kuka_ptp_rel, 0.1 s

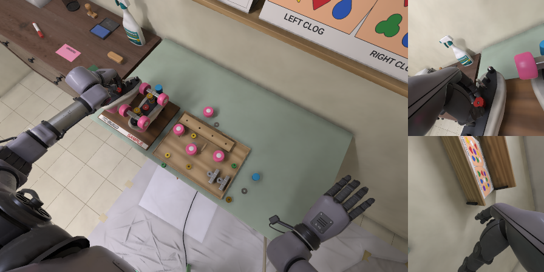R joints -26 0 136 123 21 -151, 444 -255 299, 75 -49 -44, 58 16 80, 96, tips 15 -12 123, 26 105 124, 5 106 125, -16 106 122, -40 102 103. L joints -13 52 91 27 -48 44, 426 613 138, 0 0 -100, -86 -52 0, 17, tips 14 -28 124, 22 -61 126, 5 -59 125, -12 -43 56, -28 -40 50. Torso joints 602. Base. Head 33 69. Camera 207 30 869, 30 20 -93, 54 -84 0

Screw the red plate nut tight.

L: GRIP(4.6)
L: SET_thumb({thumb_x -1.0, thumb_y 10.1, thumb_z 2.0})
L: SET_index({index_x 0.0, index_y -7.1, index_z 2.0})
L: SET_middle({middle_x 0.0, middle_y -5.0, middle_z 2.0})
